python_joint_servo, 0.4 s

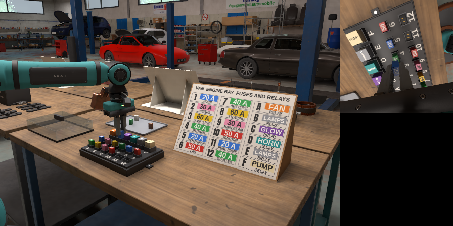R joints 23 -16 108 1 87 -108, 465 -165 118, 1 1 -100, -100 9 -1, 13. Base. Camera -164 -961 483, 72 63 -28, 65 -76 -1
arm.servo_j([0.396, -0.272, 1.893, 0.016, 1.512, -1.877])
arm.gripper.move(0.013)
base.move(0.000, 0.000, 0.000)

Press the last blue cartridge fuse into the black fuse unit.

arm.servo_j([0.536, -0.307, 1.975, 0.003, 1.472, -2.143])
arm.gripper.move(0.000)
